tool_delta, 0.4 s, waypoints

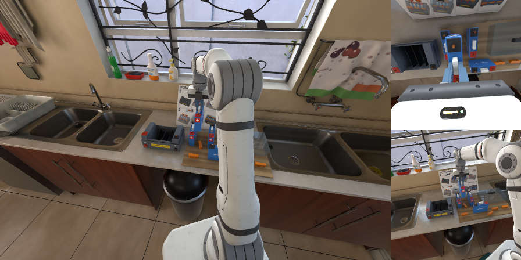R 22 405 643, 1 100 0, 99 -1 -17, 12. Base. Camera 673, 0 66 75, 100 0 0

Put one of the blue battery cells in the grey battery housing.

R481333497500500500488 B500500500
